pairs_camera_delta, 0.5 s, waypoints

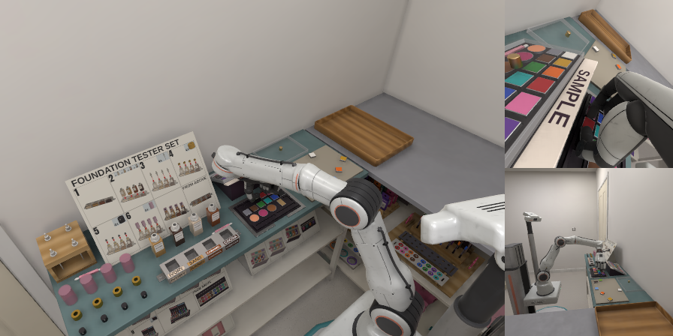R 38 106 1273, 8 76 65, 80 -43 41, 8, tips 25 45 155, 25 86 157, 9 64 89, -15 61 79, -31 60 72. Base. Camera 930, 0 -75 -66

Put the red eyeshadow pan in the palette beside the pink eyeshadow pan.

position x=+0 y=+0 z=+0 rotation rx=-0.1 ry=+0.0 rz=+0.0 grip=+5 thumb thumb_x=+0 thumb_y=-3 thumb_z=+0 index index_x=-1 index_y=+4 index_z=+0 middle middle_x=+0 middle_y=+0 middle_z=+1 ring ring_x=+0 ring_y=+0 ring_z=+0 little little_x=+1 little_y=+0 little_z=+0 | base forward=+0 left=+0 turn_left=+0.0
